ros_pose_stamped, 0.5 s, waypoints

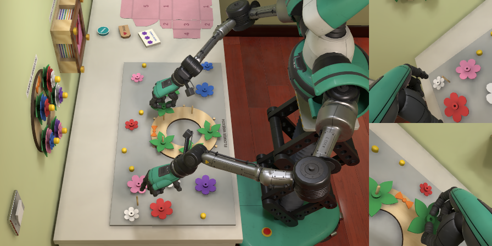R 549 -49 82, 0 0 -100, 100 10 0, 5, tips 18 32 106, 18 60 108, 7 44 70, -9 41 63, -22 40 57. L 553 348 145, 0 1 -100, -100 -1 0, 72, tips 15 12 123, 15 -105 124, 6 -44 75, -10 -40 66, -21 -39 60. Base. Camera 521 1194 1491, -3 -64 -77, -100 1 2
right_pose: {position: {x: 0.5487, y: -0.0490, z: 0.0816}, orientation: {x: -0.672, y: -0.740, z: -0.002, w: 0.001}}
right_gripper: {position: 0.0053}
right_thumb: {thumb_x: 0.0178, thumb_y: 0.0315, thumb_z: 0.1064}
right_index: {index_x: 0.0180, index_y: 0.0600, index_z: 0.1080}
right_middle: {middle_x: 0.0067, middle_y: 0.0436, middle_z: 0.0701}
right_ring: {ring_x: -0.0095, ring_y: 0.0406, ring_z: 0.0628}
right_little: {little_x: -0.0216, little_y: 0.0395, little_z: 0.0567}
left_pose: {position: {x: 0.5528, y: 0.3481, z: 0.1448}, orientation: {x: -0.710, y: 0.704, z: 0.002, w: 0.001}}
left_gripper: {position: 0.0719}
left_thumb: {thumb_x: 0.0151, thumb_y: 0.0123, thumb_z: 0.1230}
left_index: {index_x: 0.0151, index_y: -0.1055, index_z: 0.1237}
left_middle: {middle_x: 0.0061, middle_y: -0.0437, middle_z: 0.0746}
left_ring: {ring_x: -0.0098, ring_y: -0.0400, ring_z: 0.0662}
left_little: {little_x: -0.0209, little_y: -0.0387, little_z: 0.0598}
base: {forward: 0.0000, left: 0.0000, turn_left: 0.000}

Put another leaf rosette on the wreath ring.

right_pose: {position: {x: 0.5499, y: -0.0457, z: 0.0728}, orientation: {x: -0.667, y: -0.745, z: -0.005, w: 0.002}}
right_gripper: {position: 0.0033}
right_thumb: {thumb_x: 0.0175, thumb_y: 0.0327, thumb_z: 0.1054}
right_index: {index_x: 0.0182, index_y: 0.0581, index_z: 0.1072}
right_middle: {middle_x: 0.0066, middle_y: 0.0436, middle_z: 0.0701}
right_ring: {ring_x: -0.0095, ring_y: 0.0407, ring_z: 0.0628}
right_little: {little_x: -0.0213, little_y: 0.0395, little_z: 0.0575}
left_pose: {position: {x: 0.5526, y: 0.3476, z: 0.1450}, orientation: {x: -0.710, y: 0.704, z: 0.003, w: 0.002}}
left_gripper: {position: 0.0716}
left_thumb: {thumb_x: 0.0151, thumb_y: 0.0120, thumb_z: 0.1231}
left_index: {index_x: 0.0150, index_y: -0.1057, index_z: 0.1242}
left_middle: {middle_x: 0.0063, middle_y: -0.0432, middle_z: 0.0745}
left_ring: {ring_x: -0.0099, ring_y: -0.0401, ring_z: 0.0661}
left_little: {little_x: -0.0209, little_y: -0.0384, little_z: 0.0605}
base: {forward: 0.0000, left: -0.0001, turn_left: 0.000}
